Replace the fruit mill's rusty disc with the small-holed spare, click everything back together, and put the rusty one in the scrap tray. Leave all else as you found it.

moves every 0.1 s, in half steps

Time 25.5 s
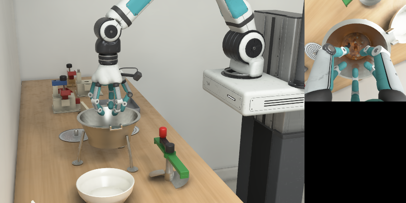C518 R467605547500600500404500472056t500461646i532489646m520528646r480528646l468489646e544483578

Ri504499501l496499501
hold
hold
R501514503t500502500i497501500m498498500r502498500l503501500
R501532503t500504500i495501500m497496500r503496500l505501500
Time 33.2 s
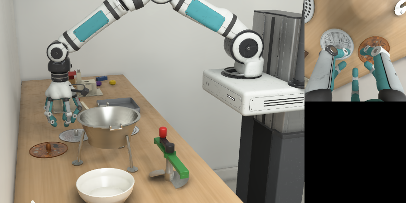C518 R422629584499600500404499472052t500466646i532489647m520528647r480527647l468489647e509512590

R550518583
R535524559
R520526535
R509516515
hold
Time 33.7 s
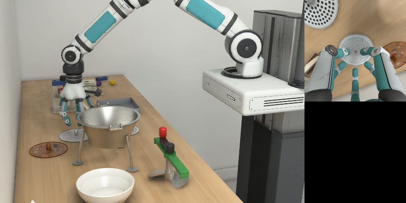C518 R430634598500600500404500472052t500466646i532489647m520528647r480528647l468489647e511509596

R503498499
hold
hold
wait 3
R501498498
hold
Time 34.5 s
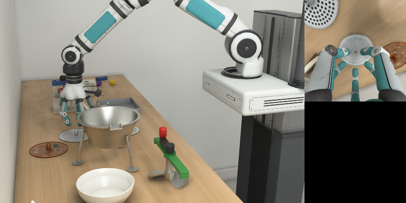C518 R430634598500600500404500472052t500466646i532490647m520528647r480528647l468489647e511509596

hold
hold
R503512499t500503501i496501500m497497500r502497500l504502500
R501526498t500504501i495502500m497495500r503495500l506502500
R499538497t500505500i495502500m497495500
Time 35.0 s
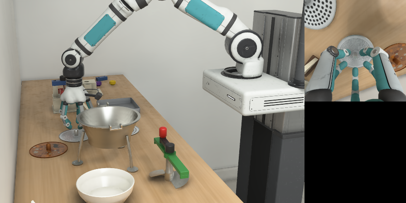C518 R430638597500600500404500472046t500469647i529491647m518525647r482525647l471491647e509510596

R498542499t500506500i494502500m497495500r503495500l506502500
R502538501t500506500i494502500m496495500r503495500l506502500
R502526501t500505500i494502500m496495500r504495500l506502500
R502514501t500506500i494502500m496495500r504495500l506502500
Rt500506500i494502500m496495500r504495500l506502500
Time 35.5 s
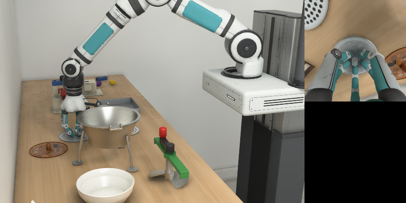C518 R429646597500600500404500472029t500477647i521493647m513518647r487518647l479493647e506515596

Rt500506500i494502500m496495500r504495500l506502500
Rt500506499i494502499m496495499r504495499l506502499
Rt500506499i494502499m496495499r504495499l506502499
Rt500505500i494502500m496495500r504495500l506502500
Rt500504500m497496500r503496500l505502500
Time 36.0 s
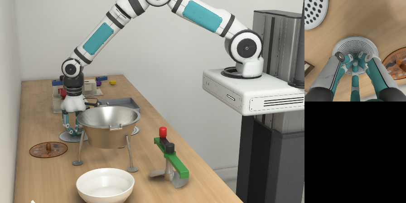C518 R429646597500600500404500472014t500485647i514496648m509512648r491512648l486495648e506515596

Rt500500499i498501499m499498499r501498499l502501499
Rt500508495i488504492m492489492r508489492l513504492
Rt500515490i478507483m486481483r514481483l523508483
Rt500520487i472509478m482476478r517476478l528510477
R503494499m483477479
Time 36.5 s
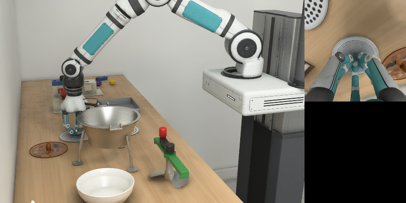C518 R429646597500600500404500472010t500487645i512496646m508510646r493510646l488496646e506516596

R503480499t500518488r516478480l527509479
R502464501
R502456501
R502460501
R502474501
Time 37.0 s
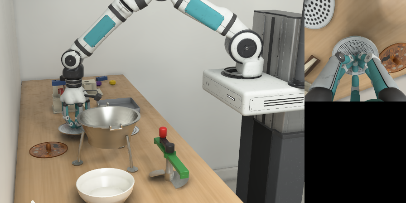C518 R429637597500600500404500472010t500487645i512496646m508510646r493510646l488496646e509511595

R502490501
hold
hold
R499480497
R496460495
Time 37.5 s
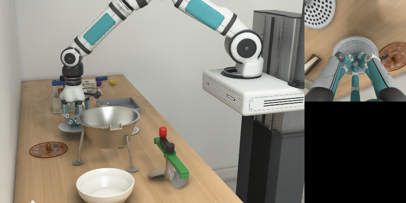C518 R429635597500600500404500472010t500487645i512496646m508510646r493510646l488496646e510510595

R494434487
R497418479
R504406469
R512404460
R523410450
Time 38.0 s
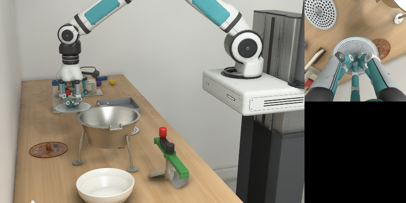C518 R429615590500600500404500471010t500487645i512496646m508510646r493510646l488496646e518500592

R532418444
R544430436
R554440433
R562454428
R566466426
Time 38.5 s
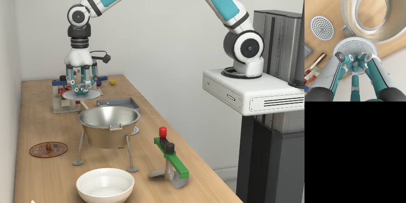C518 R443597571499600501404500472010t500487645i512496646m508510646r493510646l488496646e532489586

R570480426
R572492427
R573508428
R573522433
R565544442
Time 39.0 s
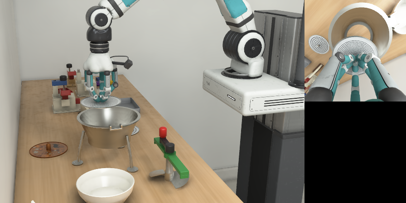C518 R461599551499600501404500472010t500487645i512496646m508510646r493510646l488496646e543483581

R551562455
R530576476
R512580493
R503566502
R502544504
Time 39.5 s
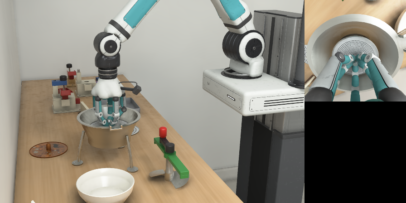C518 R467617546500600501404500472010t500487645i512496646m508510646r493510646l488496646e538487576

R502520504t500517489i472508479m483477479l527508479
hold
hold
hold
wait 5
R501508503
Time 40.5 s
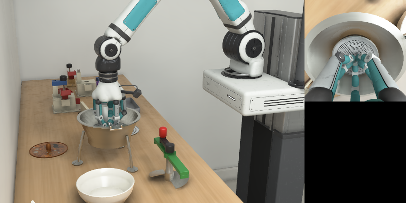C518 R467619547500600500404500472010t500487645i512496646m508510646r493510646l488496646e537488575

R499520504
R499526504
R501526503
R502524501
R503520502
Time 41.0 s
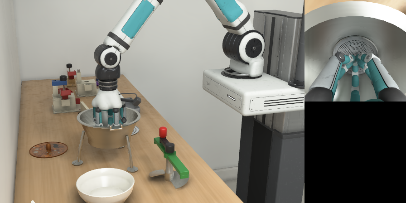C518 R466626547500600500404500472010t500487645i512496646m508510646r493510646l488496646e533490574

R502512504
R501502503
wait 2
Rt500509495i485504491m491488491r508488492l515504491
R502496501t500499500i499500500m500499500r500499500l501500500
Ri501500500m500501500r500501500l499500500
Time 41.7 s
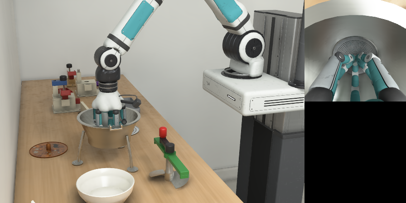C518 R466627547500600500404500472012t500485646i513496647m508511647r492511647l487495647e532491574

hold
Rt500500499i500500499m500500499r500500499l500500499
R501496503t500499499i500500499m500500499r500500499l500500499
R502484504t500495499i504498499m503504499r497504499l496498499
R502466504t500490501i510497500m506509500r494509500l490497500
R501442503t500488501i513496500m508511500r492511500l487496500
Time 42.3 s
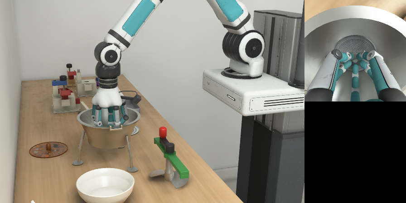C518 R467622547500600500404500472027t500478646i520494646m512517646r488517646l481493646e534489574

R501426503t500492502i509497501m506508501r494508501l490497501
R501418503t500496501r497504501
R501422503l499500500
R502438501
R502460501
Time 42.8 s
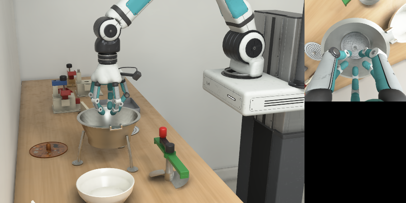C518 R467604547500600500404500472040t500472647i526491647m517523647r484523647l474491646e544483578

R501480503
R501492503
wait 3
Ri501500500l499500501
Rt500491503i513496504m505507503r495507503l488496504
Rt500471506i539487505m517523506r483523506l461487505
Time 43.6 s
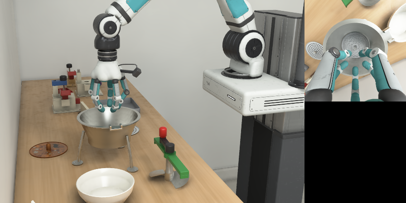C518 R467603547500600500404500472043t500470648i529491647m517524647r483524647l471491648e545482579

Rt500453503i561480497m529539503r471539503l439480497
Rt500453497i567478484m530542497r469542497l433478484
Rt500465494i546485483m522530494r478530494l454485483
hold
Ri512496491l488496491
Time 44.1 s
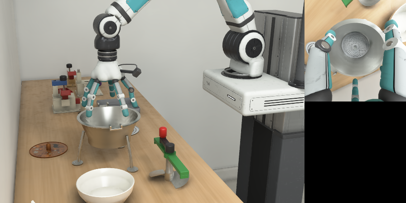C518 R467603547500600500404500472158t500412647i603466637m552571648r449571648l397466637e545482579

Ri509497492l491497492
Rt500501500
R509494497t500509500m498498500r502497500
R521488490t500512500m496495500r504495500
R543486475t500511500m494492500r506492500l499500499
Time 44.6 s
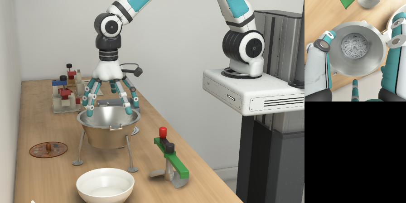C518 R468602545500600500404500471153t500418647i612464629m551570647r450569647l388463629e546482579

R564486461t500508499m494491499r506492499
R581490450t500506499m494492499r506492499
R586494446m494492500r506492500
R587498444t500504500m494492500r506492500
R587502444t500505500m493491500r507491500
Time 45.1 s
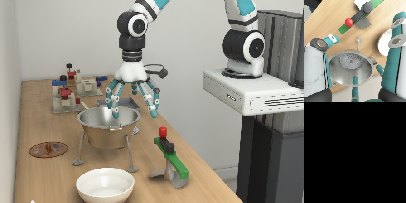C518 R488600532499600501404500472126t500428646i612463629m541557647r459557647l387464629e558478578

R588506446498502499500t500507500m493490500r507491500
R588510446t500508500m493490500r507491500
R583518450t500508500m493491500r507491500
R576528454t500508500m493491500r507490500
R556532465t500508500m494491500r506491500
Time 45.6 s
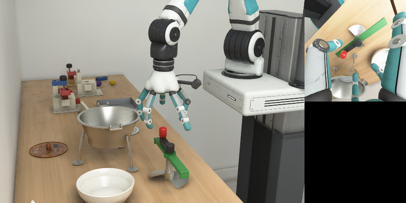C518 R510604518499600501404499473095t500439646i612463629m531543647r469543647l387464629e564477575

R532532480t500508500m497496500r503496500
R514522493t500509500m497496500r502496500
Rt500510500
Rt500505500r501498500
Rt500504500
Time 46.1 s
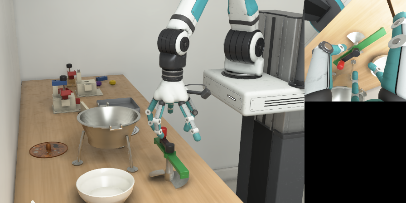C518 R515609515500600500404500472077t500452646i612463629m527537647r473537647l387464629e563477572

R501498503t500505499i499500501m497496499r504495499l501500501
Rt500501500i501500500m500501500r501500500l499500500
Rt500501500m501501500
hold
Rt500499500m500500501r500499500l501500501
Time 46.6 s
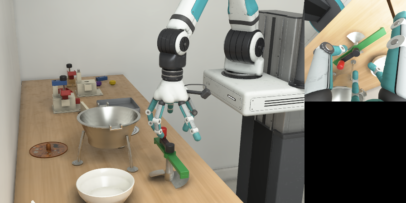C518 R515609515500600500404500472074t500455646i613463629m527537646r474536647l386463628e563477572

R502506501t500503500m498497500r502496500
R502520501t500504500m497496500r503496500
R500538500500498500500m497495500r503496500
R501556498t500504500m497496500r503496500
R503562499t500504500m497496500r503496500
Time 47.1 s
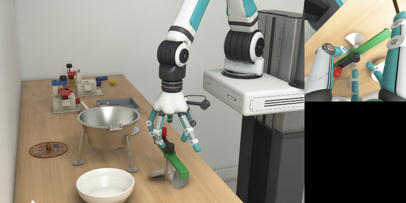C518 R515617514500600500404500472064t500459646i613463629m524532647r477532647l387463629e560480567

R502556501t500504501m497496500r503496500
R501542503t500504501m497496500r503496500
R501530503t500504500m497496500r503496500
R502518504t500506500m497496500r503496500
Rt500506500m497496500r503496500
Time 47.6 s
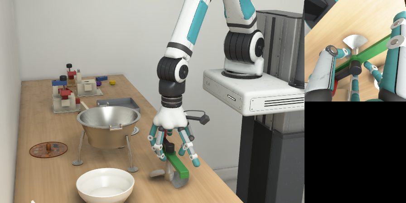C518 R515628514500600500404500472048t500467647i613463629m519526647r482525647l387463629e554484561

Rt500505500m497496500r503496500
Rt500506500m497496500r503496500
Rt500506500m497496500r503496500
Rt500506500m497496500r503496500
Rt500506500m497495500r503495500
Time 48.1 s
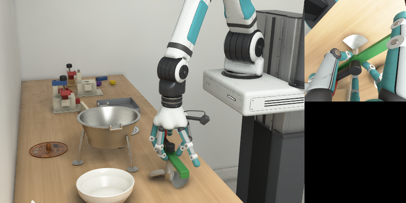C518 R515628514500600500404500472034t500476647i613463629m515521647r485520647l387463629e554484561

Rt500506500m496495500r503495500
Rt500502499m499498499r501498499
Rt500520487i497501503m489485489r512484489l502501502
Rt500535472i494502505m480473477r520472476l504501504
Rt500542461i494502505m476467468r524466467l507502506
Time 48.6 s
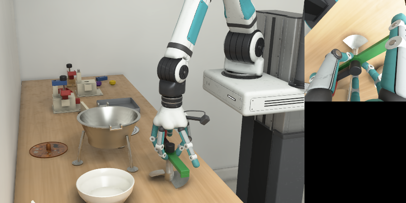C518 R515628514500600500404500472028t500479645i609465632m513519646r487519646l390464632e554484561

R501494503t500540464i494502505m478468470l507502506
R501484503i494502505m478467470l507502506
R502474501t500538466i494502505l505502504
R502464501i494502504
R501462503i494502504
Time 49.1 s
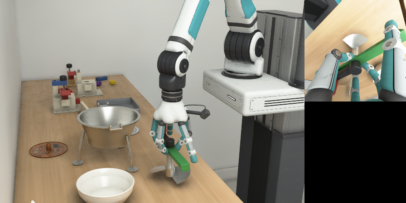C518 R515623514500600500404500472028t500480645i601468639m513519646r488519646l399467639e556482564

R501466503t500538467i495502503
R501478503i494502504r522465468l501500501
hold
hold
R502496501
hold
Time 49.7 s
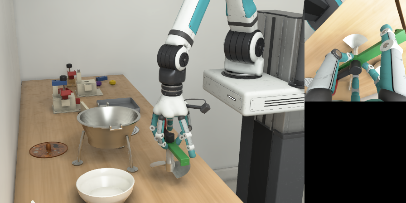C518 R515620514500600500404500472028t500480645i594470644m512519646r488519646l400468640e558481566

R501484503
R499466504
R496438507
R492414509
R480398516
